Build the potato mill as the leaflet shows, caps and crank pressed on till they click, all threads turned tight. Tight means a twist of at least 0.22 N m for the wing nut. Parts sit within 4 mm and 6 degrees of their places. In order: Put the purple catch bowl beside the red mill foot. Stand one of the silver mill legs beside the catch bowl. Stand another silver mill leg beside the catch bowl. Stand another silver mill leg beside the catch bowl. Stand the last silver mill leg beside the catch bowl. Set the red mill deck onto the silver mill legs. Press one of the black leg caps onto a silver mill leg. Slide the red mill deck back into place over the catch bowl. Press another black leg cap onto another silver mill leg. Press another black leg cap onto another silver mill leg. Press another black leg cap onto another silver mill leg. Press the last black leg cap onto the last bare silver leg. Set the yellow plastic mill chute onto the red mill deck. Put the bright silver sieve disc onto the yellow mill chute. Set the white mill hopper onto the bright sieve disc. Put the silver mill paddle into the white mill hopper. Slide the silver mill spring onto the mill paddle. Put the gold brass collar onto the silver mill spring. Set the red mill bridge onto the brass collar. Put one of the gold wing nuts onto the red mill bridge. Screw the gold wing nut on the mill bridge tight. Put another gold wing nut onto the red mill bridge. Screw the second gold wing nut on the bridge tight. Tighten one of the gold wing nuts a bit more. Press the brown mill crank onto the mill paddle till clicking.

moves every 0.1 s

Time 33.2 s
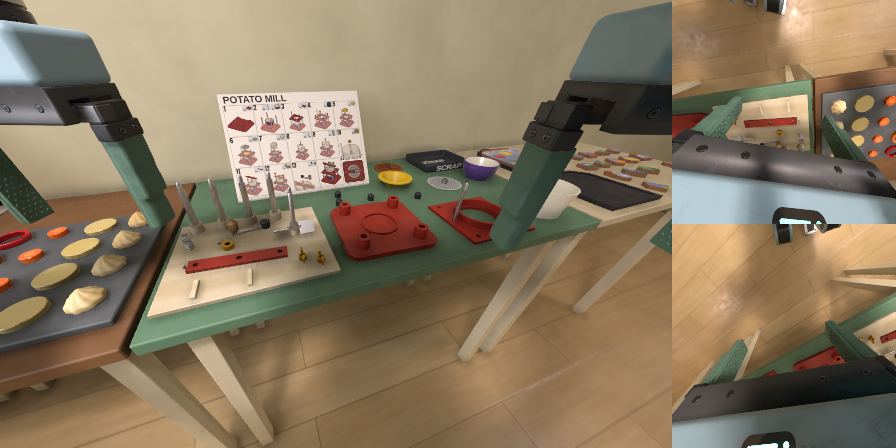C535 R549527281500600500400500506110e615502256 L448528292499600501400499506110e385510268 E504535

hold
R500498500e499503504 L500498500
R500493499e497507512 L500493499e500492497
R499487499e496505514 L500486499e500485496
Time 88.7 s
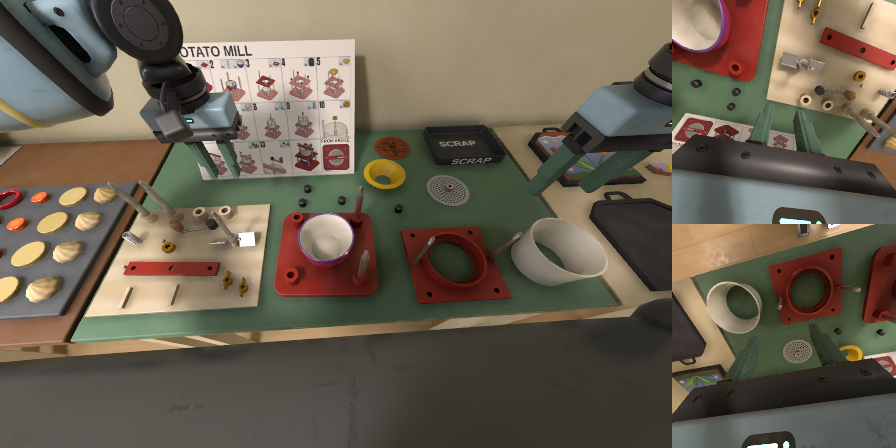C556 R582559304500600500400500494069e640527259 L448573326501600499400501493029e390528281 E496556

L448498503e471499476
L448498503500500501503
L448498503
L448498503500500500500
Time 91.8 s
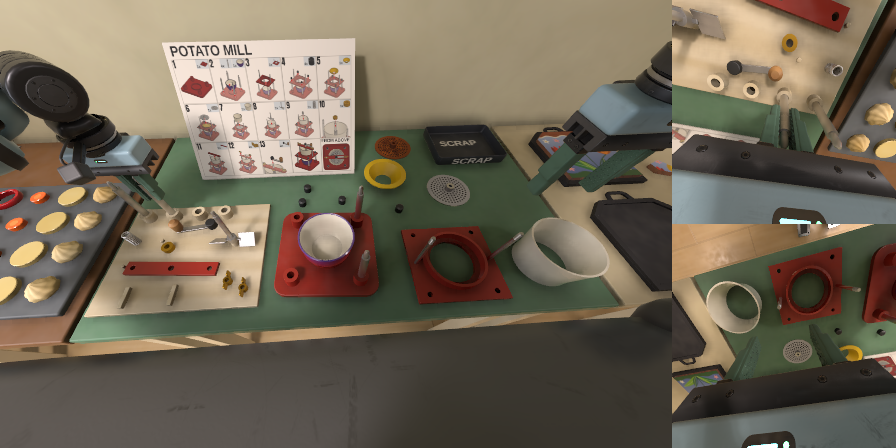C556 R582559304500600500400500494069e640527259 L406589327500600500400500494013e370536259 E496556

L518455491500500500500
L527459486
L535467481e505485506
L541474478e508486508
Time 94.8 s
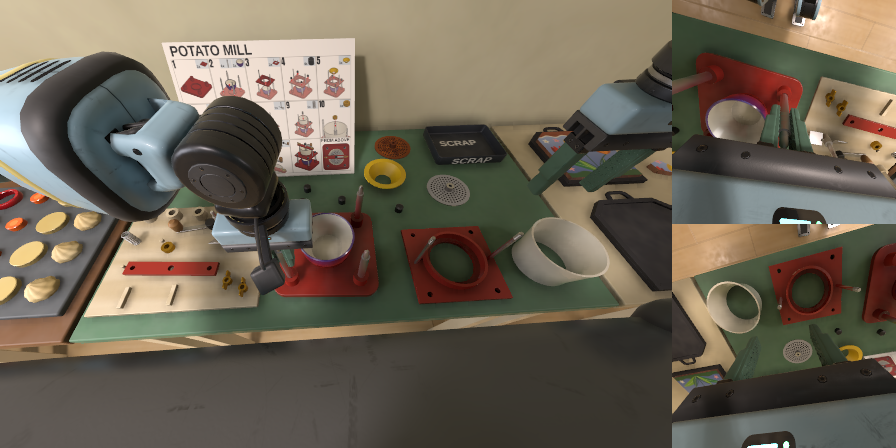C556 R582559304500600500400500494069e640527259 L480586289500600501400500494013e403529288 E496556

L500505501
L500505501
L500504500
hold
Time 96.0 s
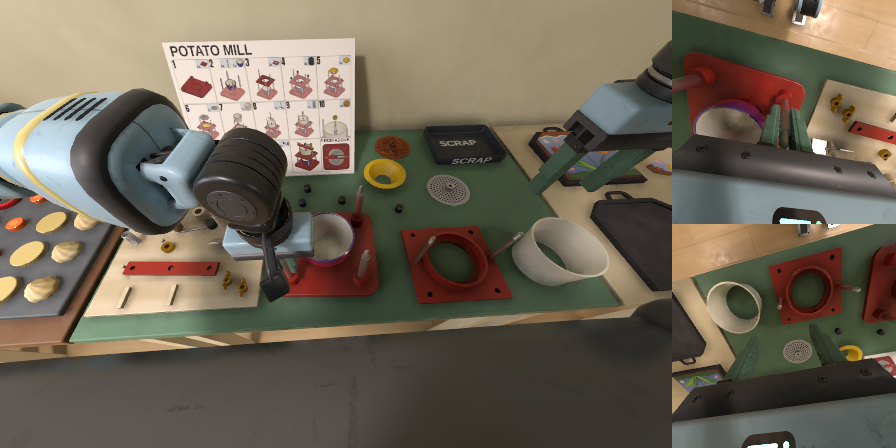C556 R582559304500600500400500494069e640527259 L480593289500600501400500494013e403533289 E496556

hold
hold
L500500500
L500500500500500500513
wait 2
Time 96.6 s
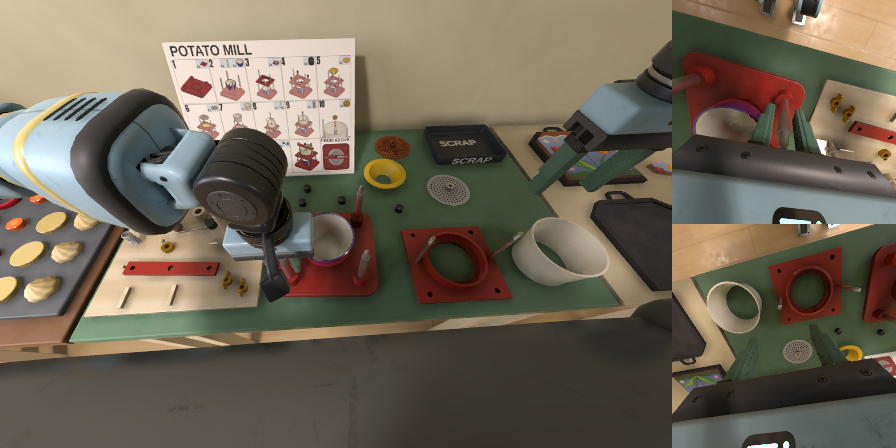C556 R582559304500600500400500494069e640527259 L480593289500600501400500494026e403533289 E496556

hold
hold
hold
hold
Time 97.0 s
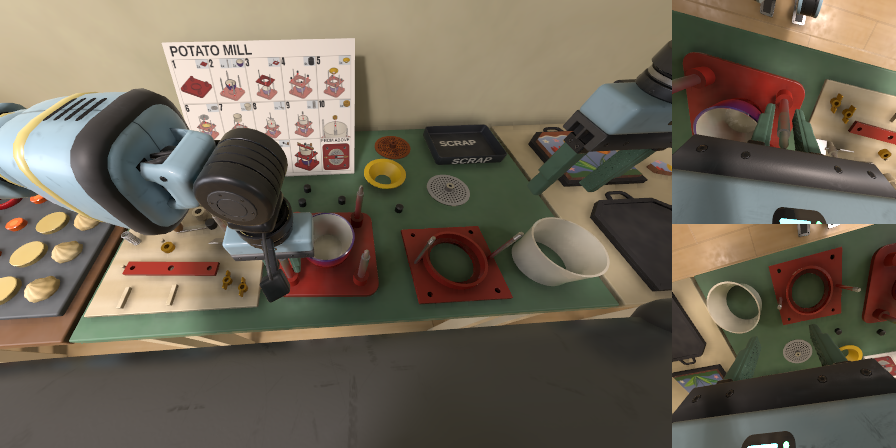C556 R582559304500600500400500494069e640527259 L480593289500600501400500494026e404533289 E496556

hold
R490503497500497500500 L500486500
R479507494500494500508 L500471500
R470512492500490500500 L496459502499500500500e496475495
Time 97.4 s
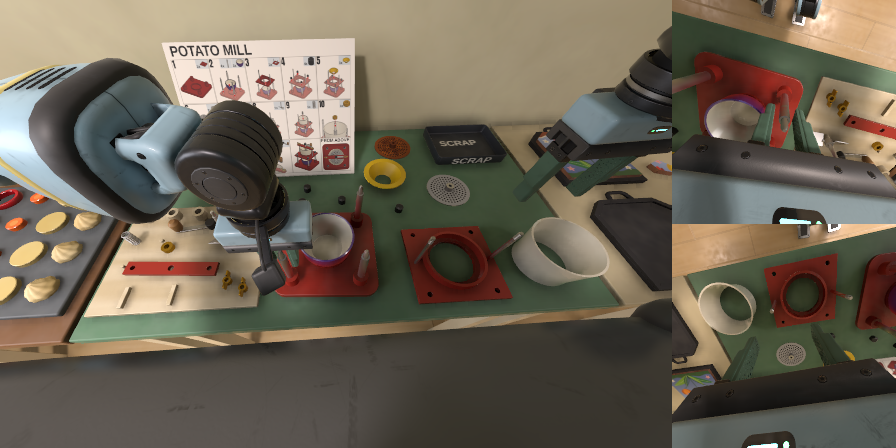C556 R576561302500600500401500487077e639526261 L480585289500600501400500494026e403530289 E496556

R466519491500488500506 L490456504e490475491
R470528492500491500500 L475467510e477485484
R479534495500496500500 L460484517e465498478
R489532497500498501500 L452493521e460506474
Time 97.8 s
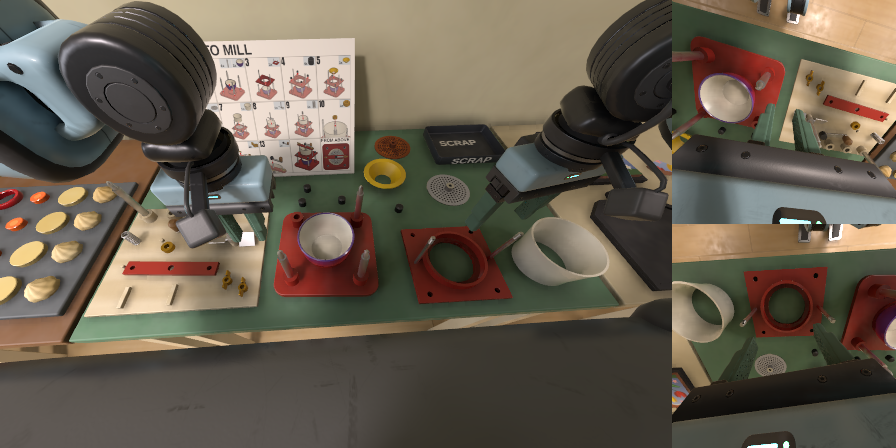C556 R565574299501600500403501476079e635528269 L467573295500600500400500494026e394523282 E496556

R496522499 L452495521500500500503e464506473
R500512499 L452498520500500500500e467506472
L451497521
L451497521
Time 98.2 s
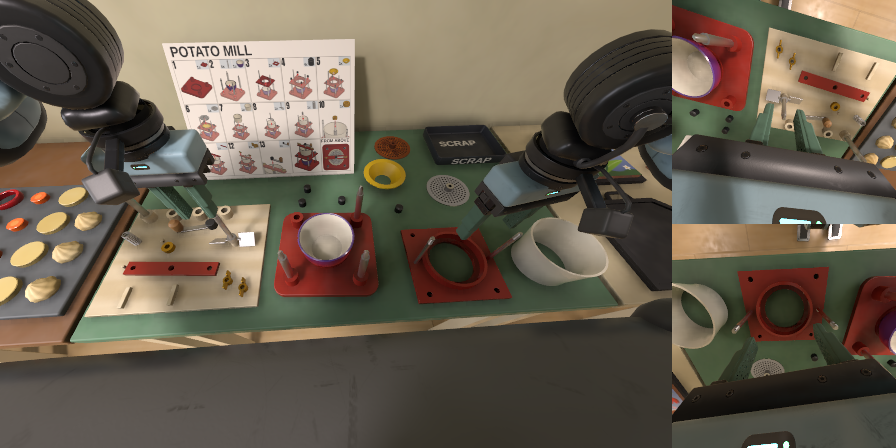C556 R565578299500600500403500476079e635530269 L445572304500600499400500494029e379526270 E496556

L451498521
L452497521
R500500500 L452497521
L451497521e488502482
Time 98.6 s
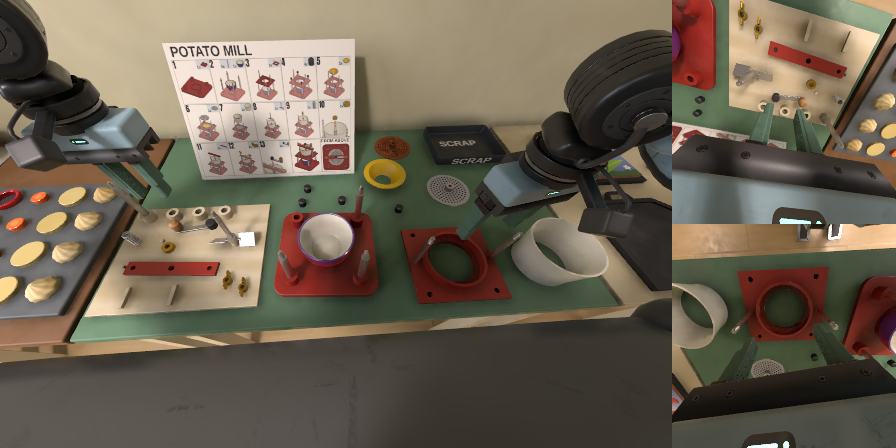C556 R565578299500600500403500476079e635531269 L423570313500600499400500494029e371529260 E496556

L451497521501500500503e491499485
L451496521
L452497520
L452500521
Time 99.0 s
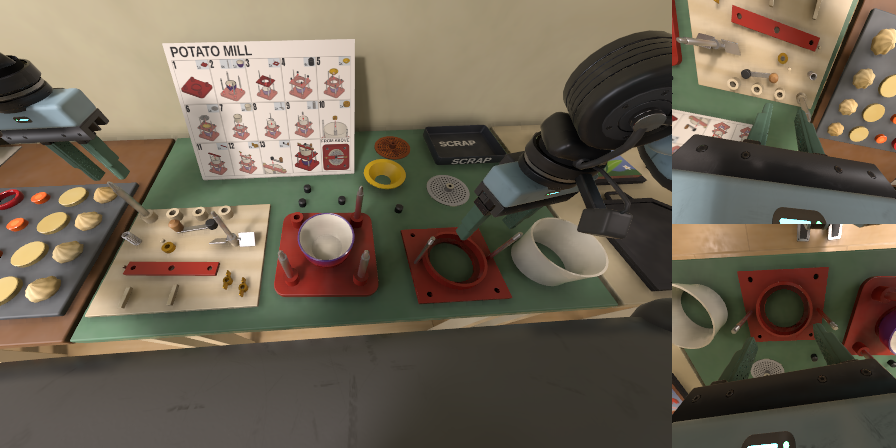C556 R565578299500600500403500476079e635531269 L402569322501600499400501494032e368530255 E496556

L455504520
L470512513
L485519507
L496514502
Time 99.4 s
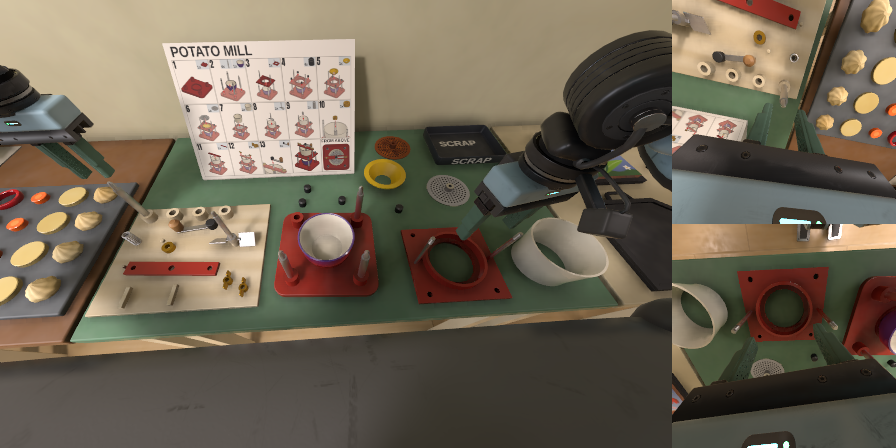C556 R565578299500600500403500476079e635531269 L390575327500600499400500494032e368532255 E496556

L500504500
hold
hold
hold
L501511500501499500500
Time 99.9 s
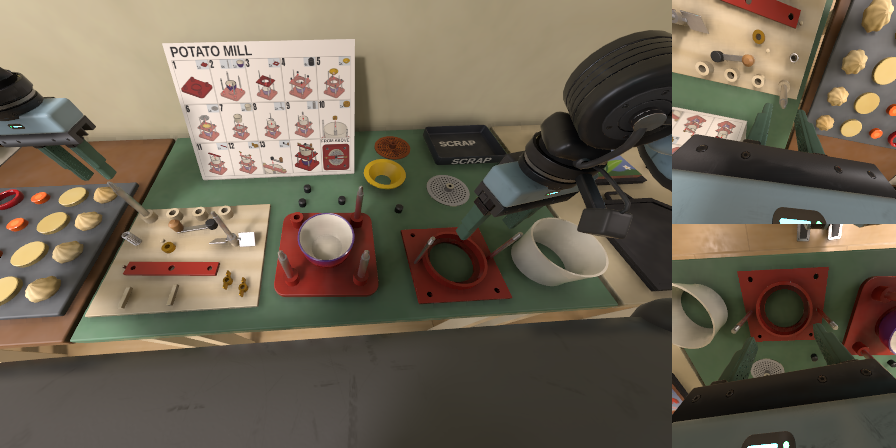C556 R565578299500600500403500476079e635531269 L390575327500600499400500494032e367533255 E496556

L501523500e498505498
L501534500e498508497
L501538501e499511499
L500533500e499510499
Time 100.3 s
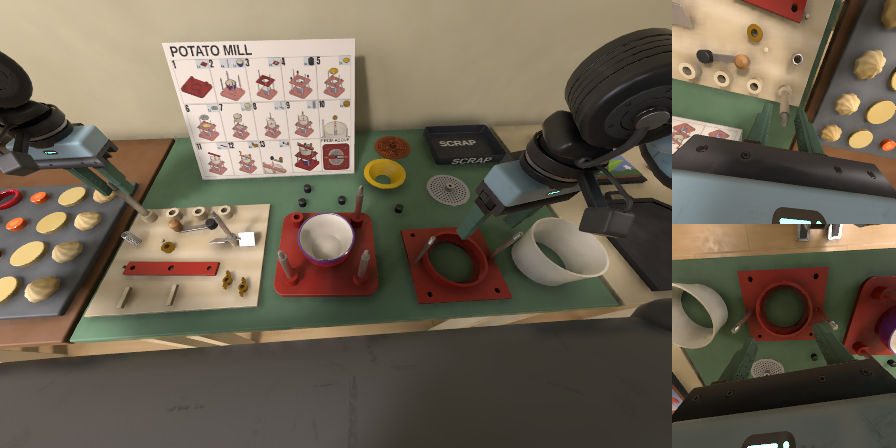C556 R565578299500600501403500476079e635530269 L391588327500600500400500493032e367536254 E496556

L500525500
L500512500
L500504500
hold
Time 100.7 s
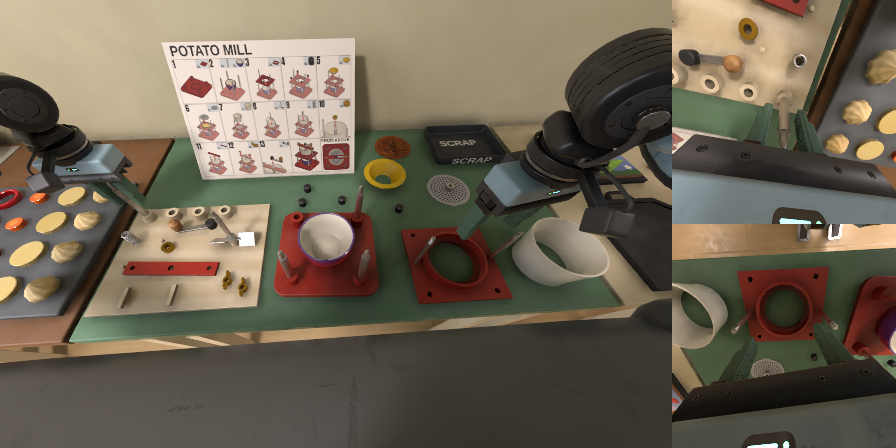C556 R565578299500600500403500476079e635530269 L391595327500600500400500493032e367538254 E496556

L500500500500500500468
hold
L500499500
hold
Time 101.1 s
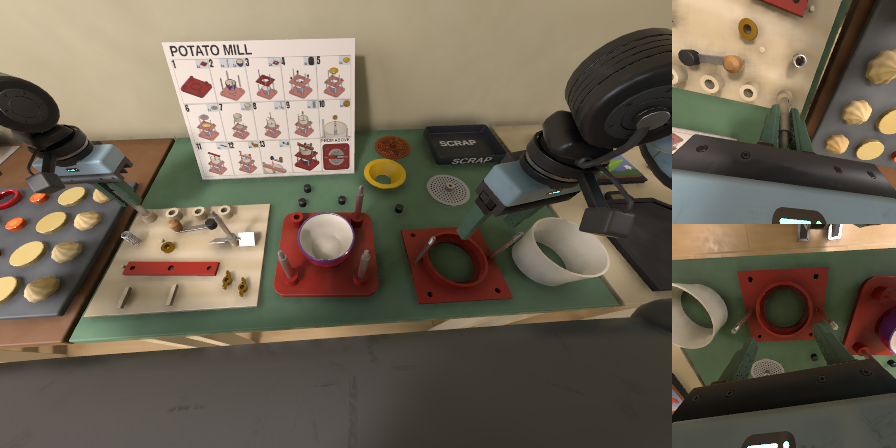C556 R565578299500600500403500476079e635530269 L391595327500600500400500493013e367538254 E496556

hold
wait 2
L501486500
L503472500
L513463499
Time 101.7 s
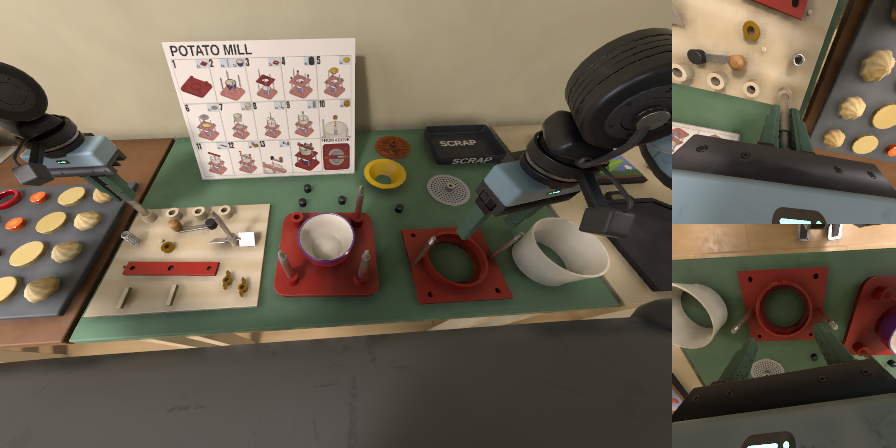C556 R565578299500600500403500476079e635530269 L391589327500600500400500493013e367537254 E496556

L525461499
L537469499e509485514
L546482499
L550491498
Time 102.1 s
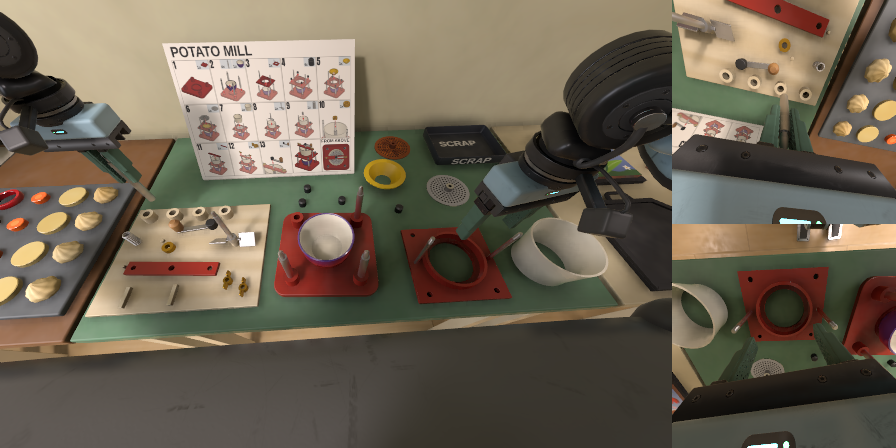C556 R565578299500600500403500476079e635531269 L406576327500600501400500493013e370532259 E496556

L552496498
L552497498
L552497498e521495525
L553497498e523491525
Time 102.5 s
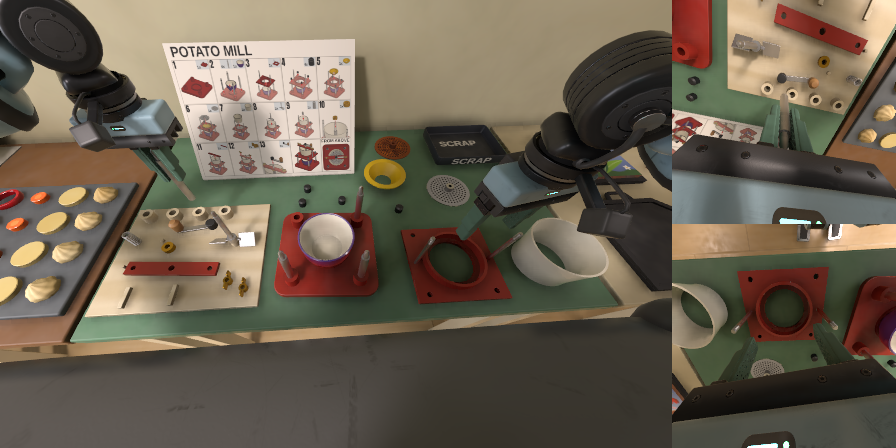C556 R565578299500600500403500476079e635530269 L429575326500600501400500493013e378530269 E496556

L552497498
L552496498
L552496498
L551497498499500500500
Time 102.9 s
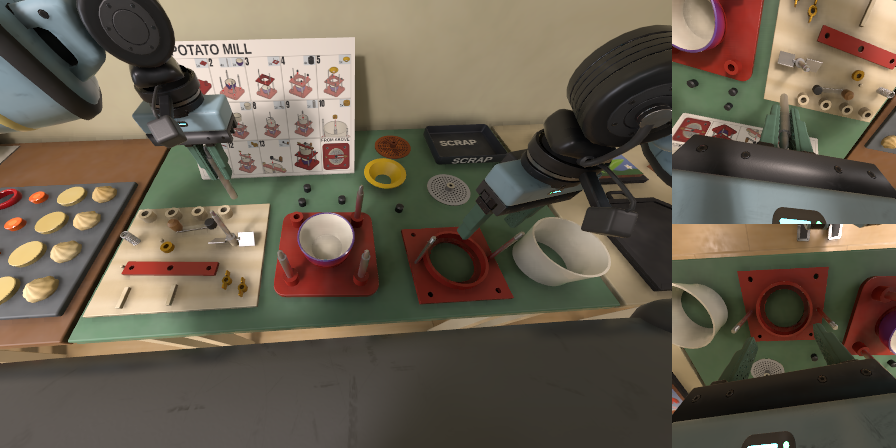C556 R565577299500600500403500476079e635530269 L452572325500600501400500493013e390527280 E496556

L552498498e535494522
L550502499e536495520
L546509499e533501517
L533520499e525509513
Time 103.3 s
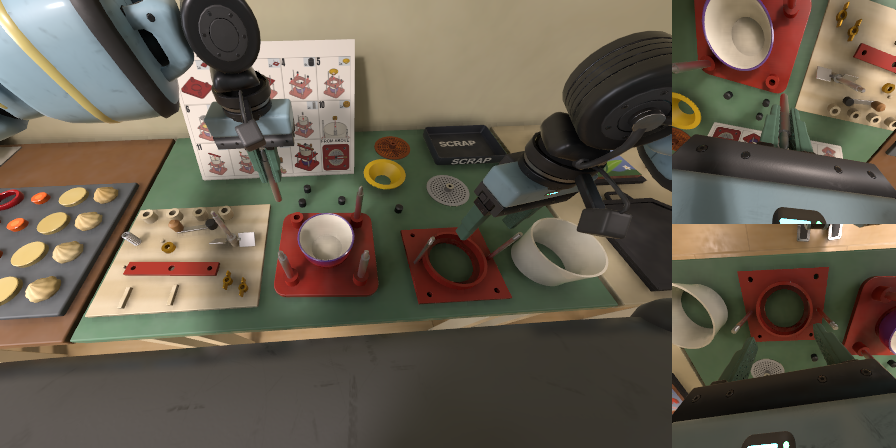C556 R565578299500600500403500476079e635531269 L474575325500600500400500493013e406526290 E496556

L520526499e515511508
L508524500
L502518500
L500510500
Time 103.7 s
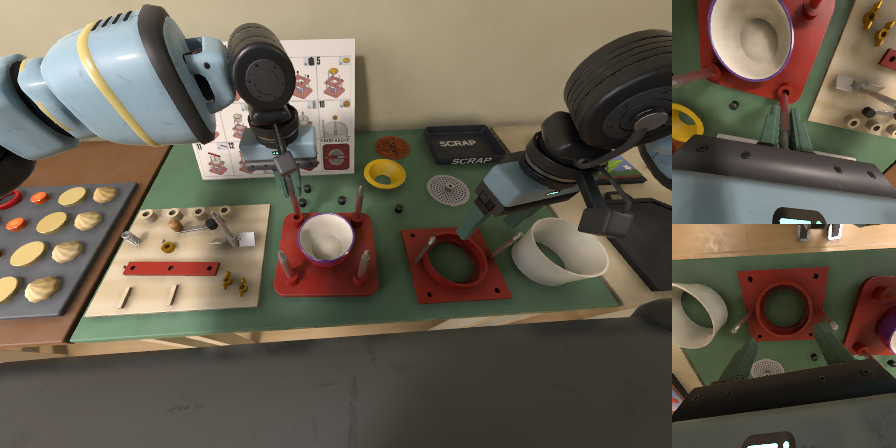C556 R565578299500600500403500476079e635530269 L480585324500600500400500493013e410531292 E496556

hold
hold
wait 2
L499500499
L499500497
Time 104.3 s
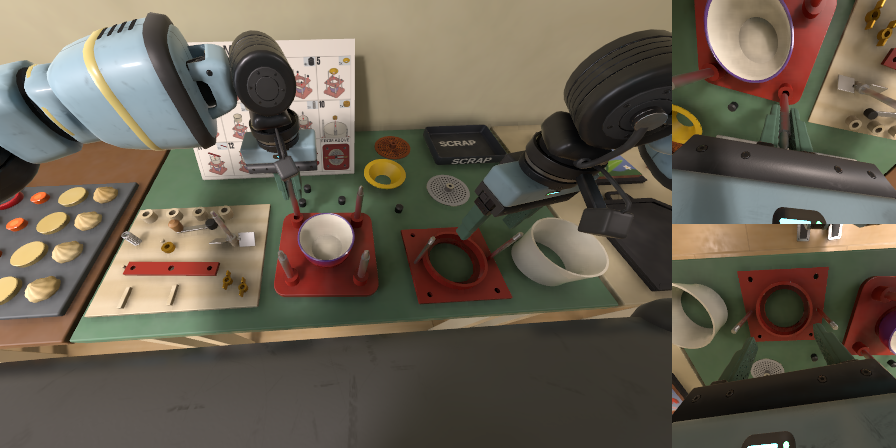C556 R565578299500600500403500476079e635530269 L480586324500600500400500493013e410532292 E496556

L499502496
L499503498
L500505500
L500505501
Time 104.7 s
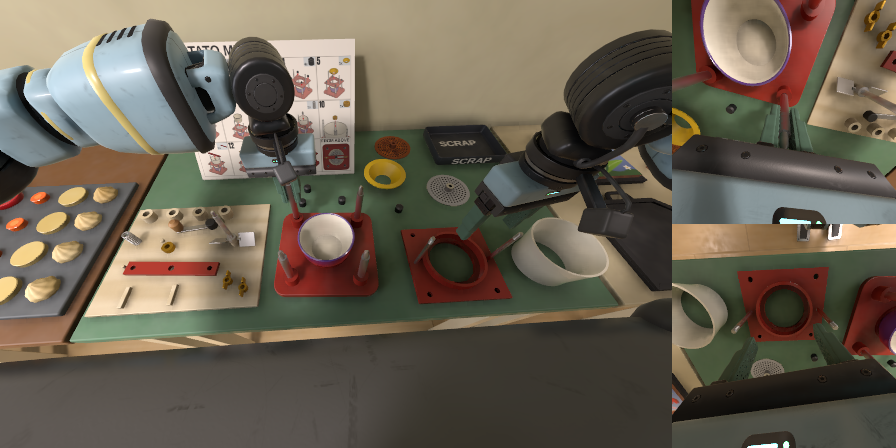C556 R565578299500600500403500476079e635530269 L480587323500600500400500493013e409532292 E496556

L500505501
L499504501
L500504500
hold
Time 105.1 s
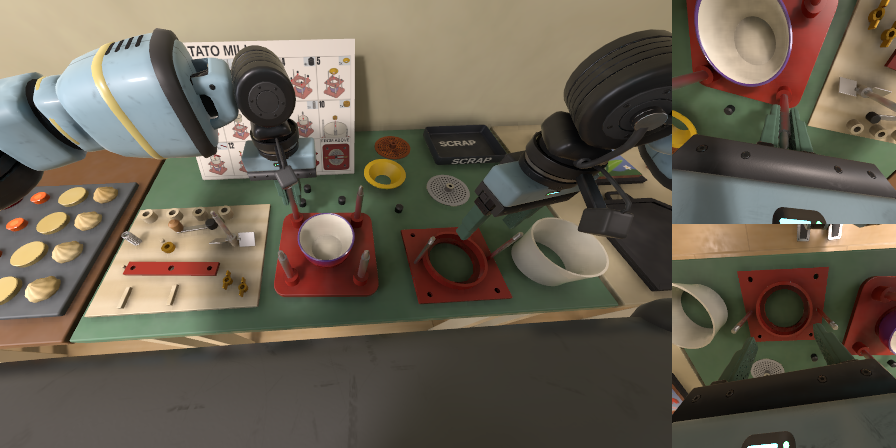C556 R565578299500600500403500476079e635530269 L479589324500600500400500493013e409534292 E496556

L500500500
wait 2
L500505500
L500511500
L500512500
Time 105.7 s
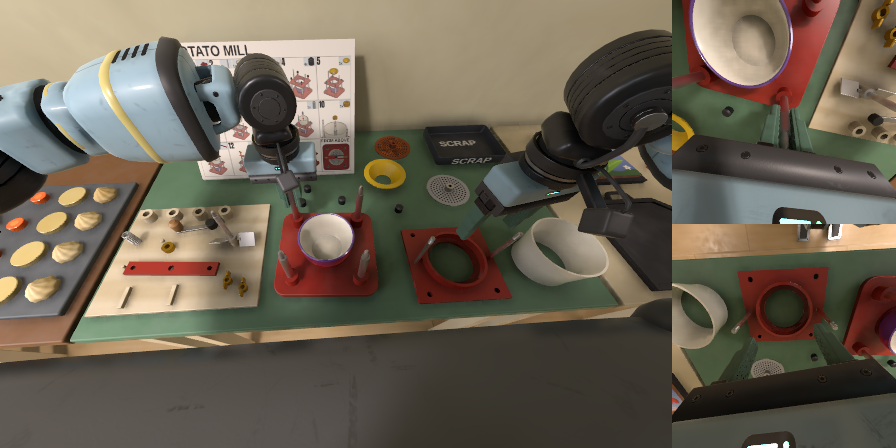C556 R565578299500600500403500476079e635530269 L479592324500600500400500493013e409535292 E496556

L500510500
L500506500
hold
hold
L500500500
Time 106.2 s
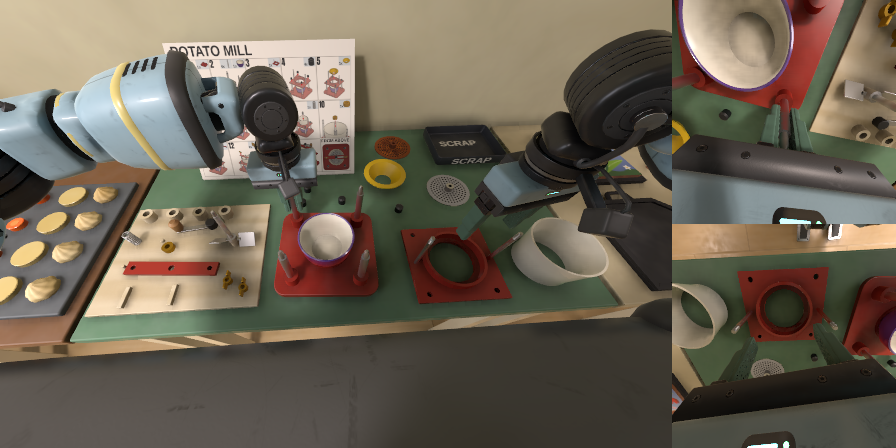C556 R565578299500600500403500476079e635530269 L479594324500600500400500493013e409536292 E496556

L500500500500500500513
hold
hold
hold
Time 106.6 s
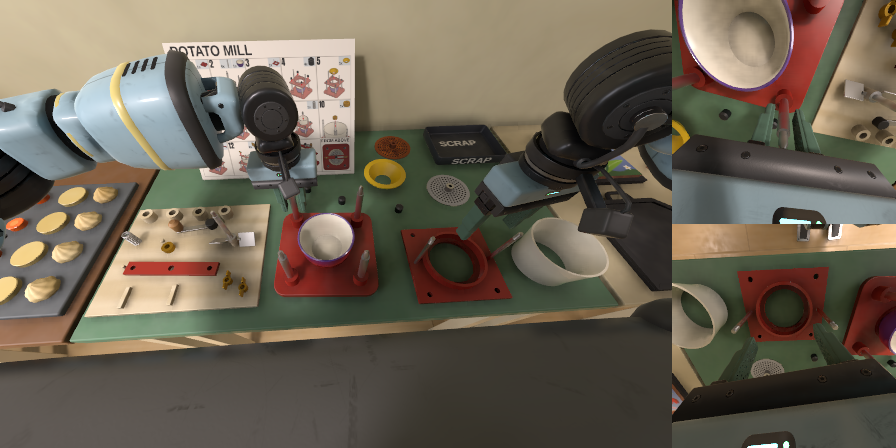C556 R565578299500600500403500476079e635530269 L479594324500600500400500493026e409536292 E496556

hold
hold
R500512500
R500524500499500499500
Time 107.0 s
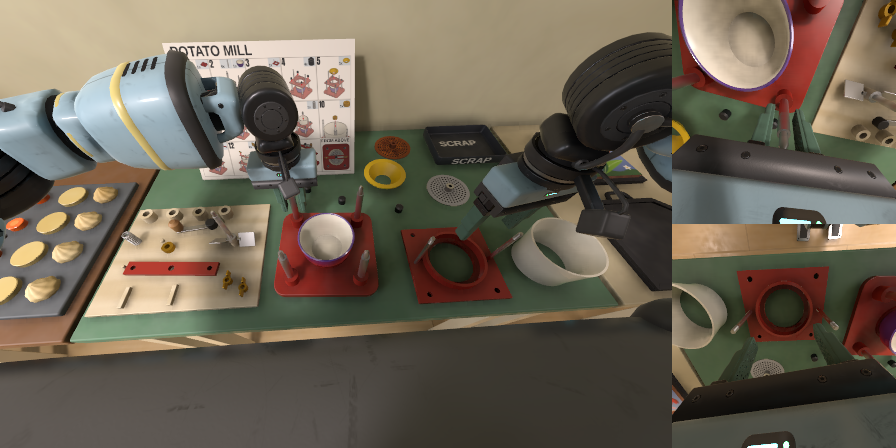C556 R565580299500600501403500476079e635531269 L479594324500600500400500493026e409536292 E496556

R500536500
R500543500e500513501
R501546499
R500544499
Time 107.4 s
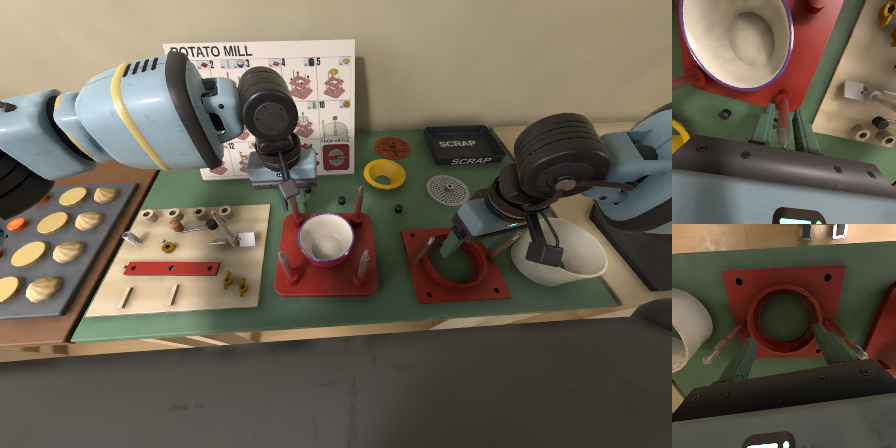C556 R565598299501600499403501476079e635538270 L479594324500600500400500493026e409537292 E496556

R500535500 L500500500
R500524500501500500518
R500513500
hold
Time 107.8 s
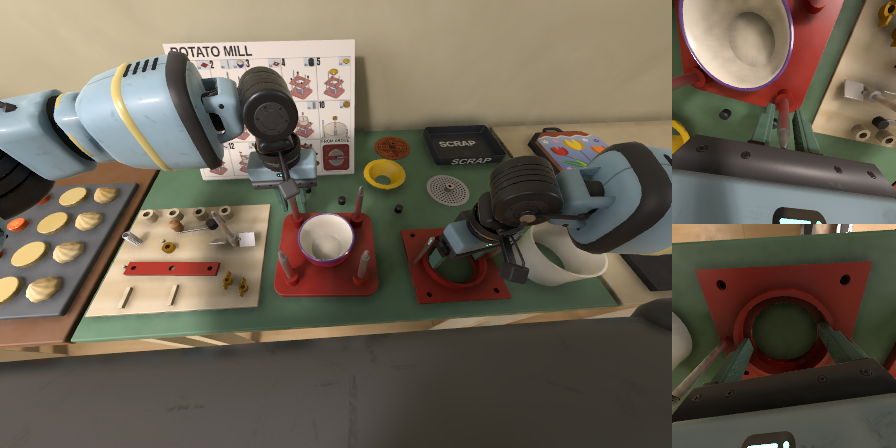C556 R565610299501600500403501476093e634543271 L479594324500600500400500493026e409537292 E496556

hold
R500501500
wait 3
R499487501 L500488500
R495471502 L500474500
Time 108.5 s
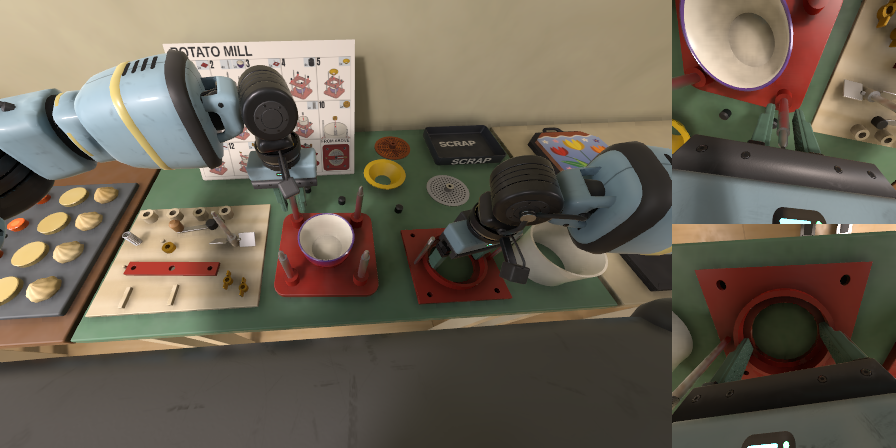C556 R564608299501600499403501476094e634542270 L479593324500600500400500493026e409536292 E496556

R486456504e492481511 L500461500
R477451506e485477519 L496456499e500475498
R471451508500501500500e480478524 L483460499
R466453509e474476527 L469468499
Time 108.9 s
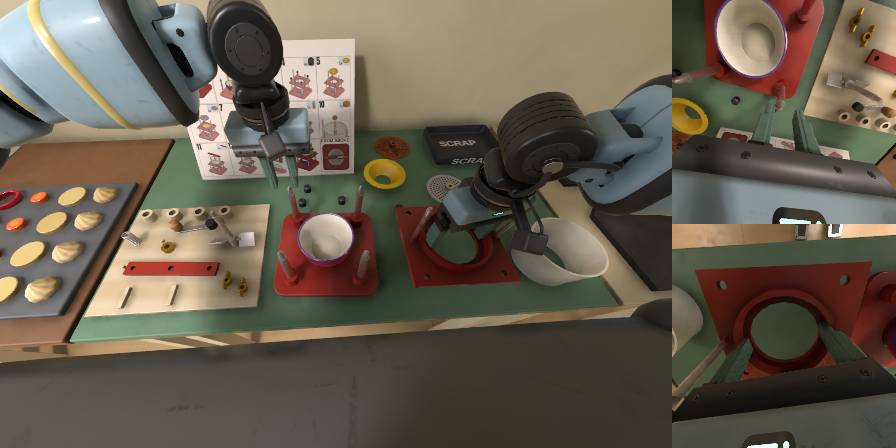C556 R556588301501600500403500477094e628533278 L476574323500600501400500493026e407526290 E496556

R463457509500501500500 L459480497
R460459510 L452486497
R456469510 L451492497
R451477512501501500500e455483527 L451491497
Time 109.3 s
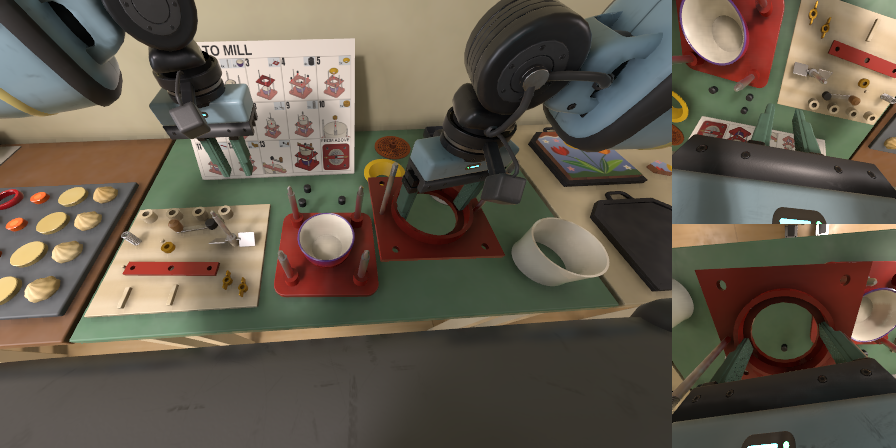C556 R539572305501600499402501478094e613524290 L457568322500600500400500493026e393525281 E496556

R448484513e452483524 L451491497
R447488513500501501500 L450491497
R447490513500501501500 L451491498e474500474
R448491513501501500500 L452490498e477497474
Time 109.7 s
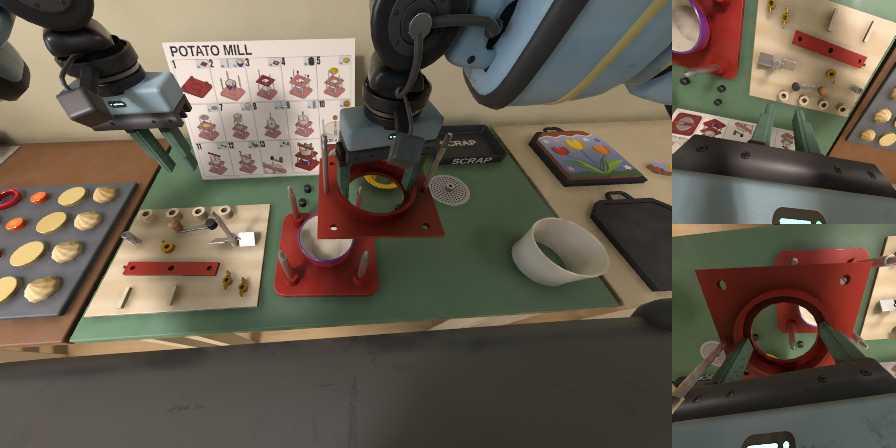C556 R516567311500600499402500480094e591519300 L435563321500600500400500493026e380525270 E496556

R449495513501501500500 L452491497
R453502512 L454492497
R469514508 L462493498
R487521504 L474494499
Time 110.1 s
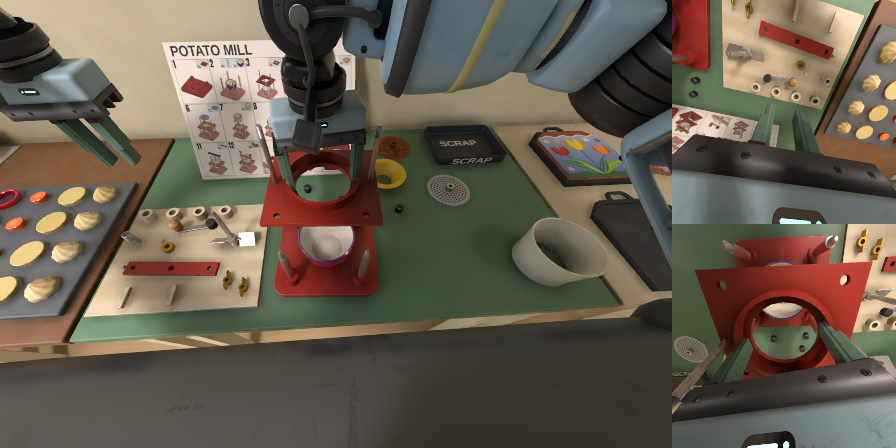C556 R496569316501600499402501481094e572519303 L416560320500600500400500493026e372526260 E496556

R498515502 L488496499
L497499499
hold
hold
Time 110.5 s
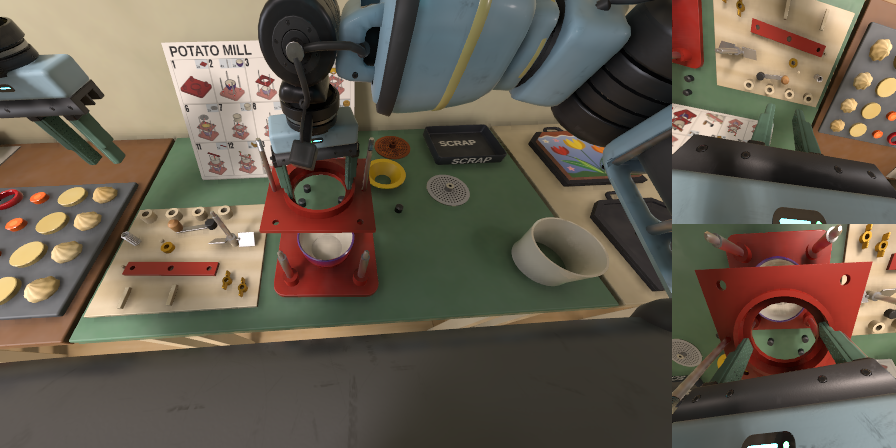C556 R495573316500600500402500481094e571522304 L412559319500600500400500493026e371526258 E496556

R501498500500501500500
hold
R500498500500500500500
hold
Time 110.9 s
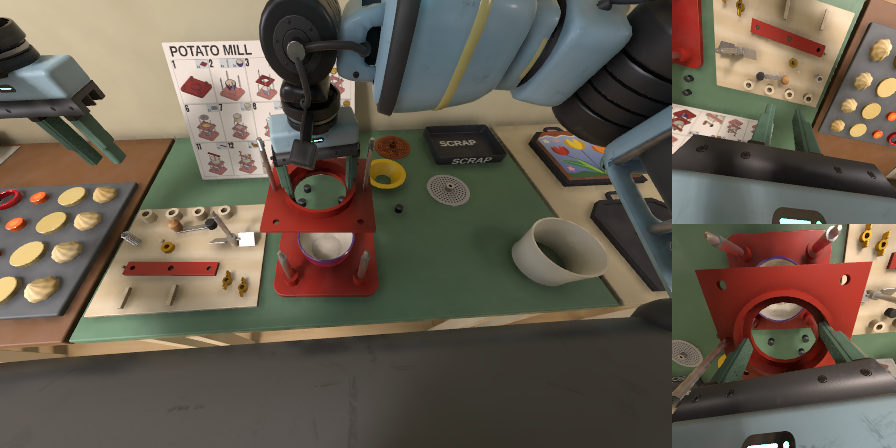C556 R495573316500600500402500481094e571522304 L412559319500600500400500493026e371526259 E496556

R500498498
R503498487
R505498477500499500500e507493498
R505499474
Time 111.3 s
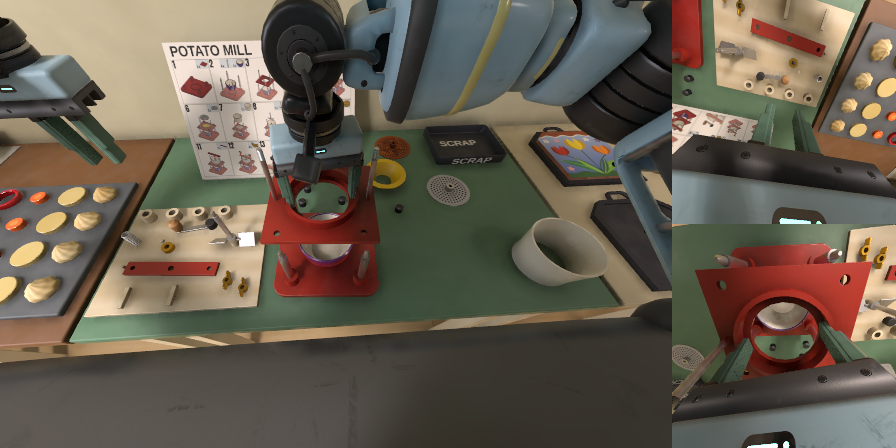C556 R497573310501600500402501480094e572521304 L412559319500600500400500493026e371526259 E496556

R505499476
R503499486
R501499496
hold
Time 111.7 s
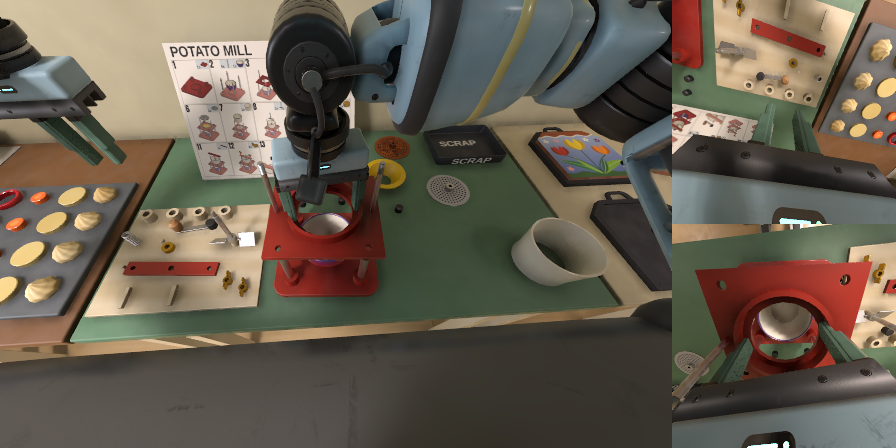C556 R498574305501600500402500480094e574520303 L412559319500600500400500493026e371526259 E496556

hold
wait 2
R499500499
R499502499
R499503499
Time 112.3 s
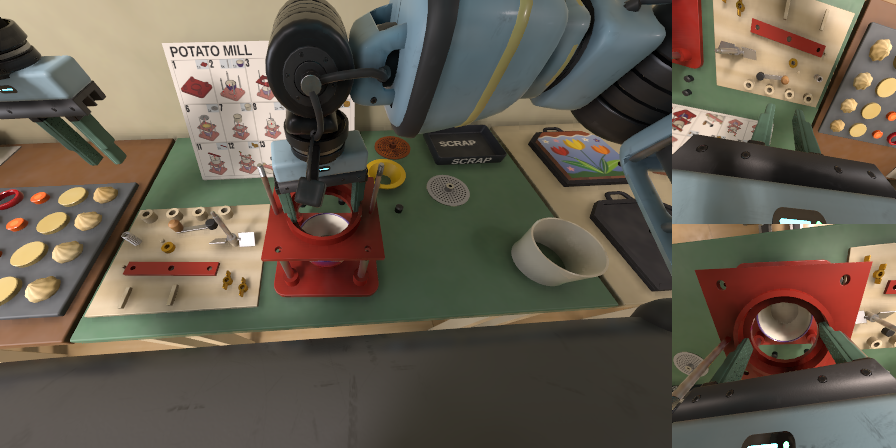C556 R498574305501600500402501480094e574521304 L412559319500600500400500493026e371526259 E496556

R500503500
R500502500
R500502500
R500503500
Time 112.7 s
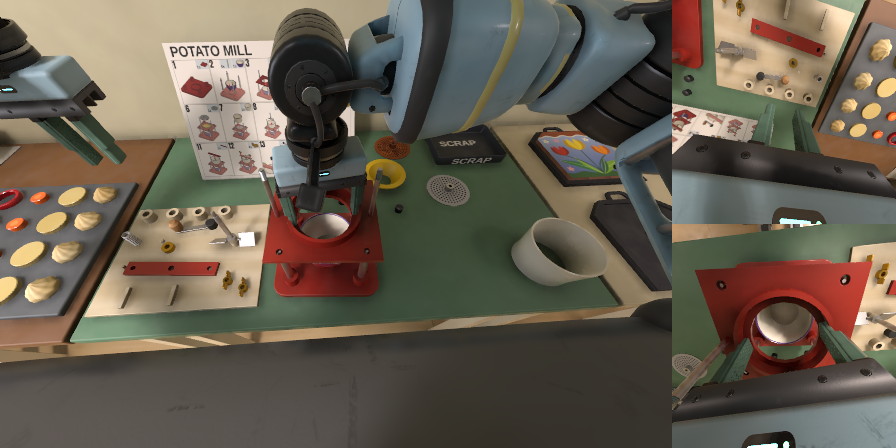C556 R498576305501600499402501480094e574522304 L412559319500600500400500493026e371526259 E496556

R500503500
R500502500
R500502500
R500503499
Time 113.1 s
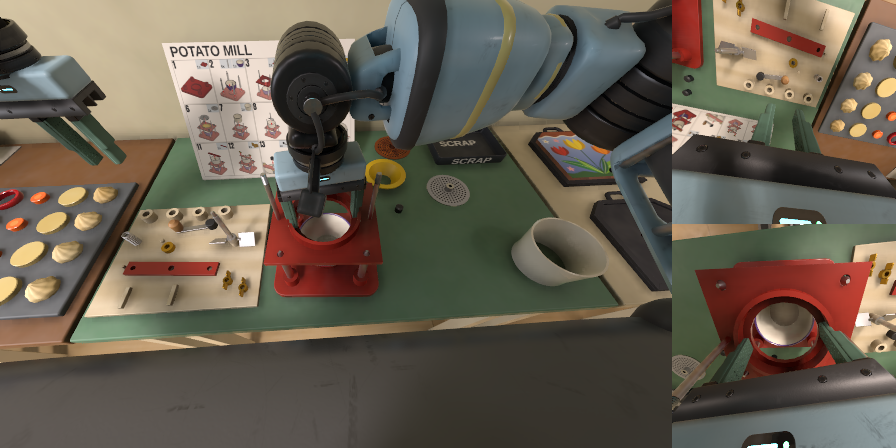C556 R498578305501600500402501480094e574523304 L412559319500600500400500493026e371526259 E496556

R500503499
hold
hold
R500498500
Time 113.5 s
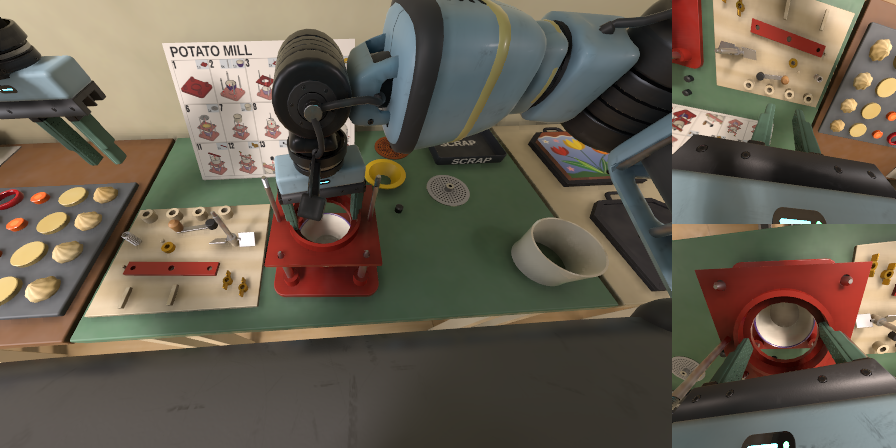C556 R498579305501600500402501480094e574524304 L412559319500600500400500493026e371526259 E496556

R500498500500500501490
R500497500500500501490
R500498500500500500490
R500500500500500500497
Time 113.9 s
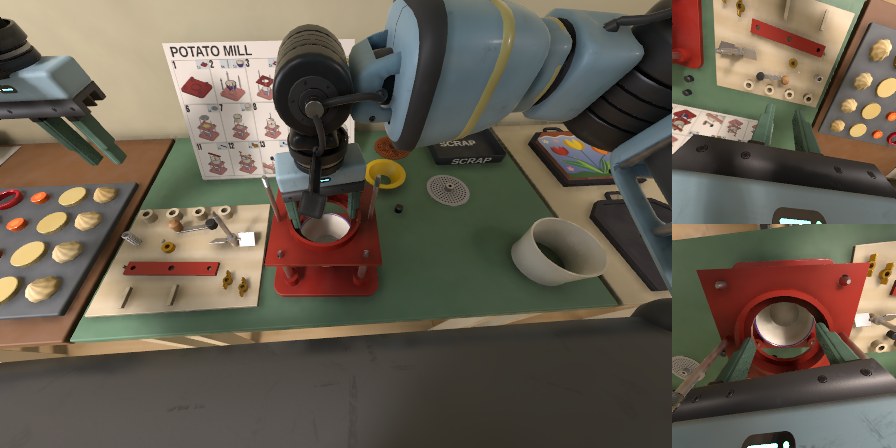C556 R498579305500600500402500481084e574523304 L412559319500600500400500493026e371526259 E496556

hold
hold
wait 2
R500488501
R501476504500501500491
